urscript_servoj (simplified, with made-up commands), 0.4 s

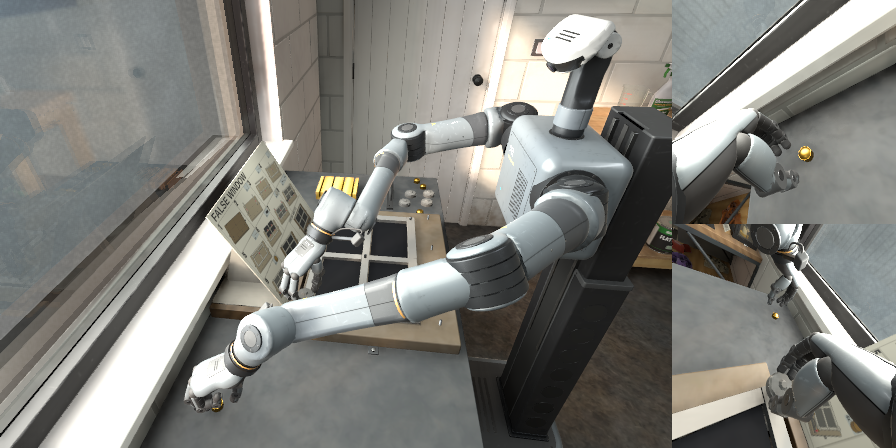R joints 82 14 -80 74 59 -50 42, 605 214 62, 0 1 -100, 71 70 1, 34, tips 16 20 124, 26 70 125, 6 71 125, -14 43 56. L joints 81 69 -109 70 80 -27 49, 720 475 25, 2 0 -100, -96 -26 -2, 33, tips 17 -22 123, 26 -72 125, 6 -71 125, -13 -40 67. Torso joints 670. Base. Camera 437 860 718, 12 -81 -57, -99 -13 -1
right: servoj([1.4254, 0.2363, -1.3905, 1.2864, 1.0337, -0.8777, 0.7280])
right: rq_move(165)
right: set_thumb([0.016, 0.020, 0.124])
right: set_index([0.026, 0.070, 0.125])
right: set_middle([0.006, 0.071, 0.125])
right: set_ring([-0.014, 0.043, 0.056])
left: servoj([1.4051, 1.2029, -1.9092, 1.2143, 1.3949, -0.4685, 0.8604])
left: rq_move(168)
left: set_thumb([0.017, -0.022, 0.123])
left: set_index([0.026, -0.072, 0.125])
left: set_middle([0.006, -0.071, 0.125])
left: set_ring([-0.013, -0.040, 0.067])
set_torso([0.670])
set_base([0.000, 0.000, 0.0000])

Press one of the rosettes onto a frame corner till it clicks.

right: servoj([1.3991, 0.2170, -1.4078, 1.2533, 1.0016, -0.8371, 0.7230])
right: rq_move(204)
right: set_thumb([0.017, 0.030, 0.122])
right: set_index([0.026, 0.066, 0.124])
right: set_middle([0.006, 0.065, 0.123])
right: set_ring([-0.013, 0.043, 0.056])
left: servoj([1.4049, 1.2029, -1.9087, 1.2138, 1.3970, -0.4683, 0.8582])
left: set_index([0.025, -0.071, 0.125])
left: set_middle([0.006, -0.072, 0.125])
set_base([0.000, 0.000, -0.0003])
